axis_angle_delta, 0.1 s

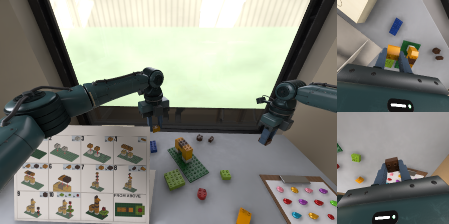R 544 -367 880, 1 0 -100, 49 -87 1, 30. L 572 77 907, 0 0 -100, 52 -86 0, 30. Base. Camera 119 3 1255, 85 4 -52, 4 -100 0

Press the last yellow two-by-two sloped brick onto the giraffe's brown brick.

right position: 0.0 0.1 0.0; gripper: 0.0
left position: 0.0 0.1 0.0; gripper: 0.0
base: 0.0 -3.0 0.0
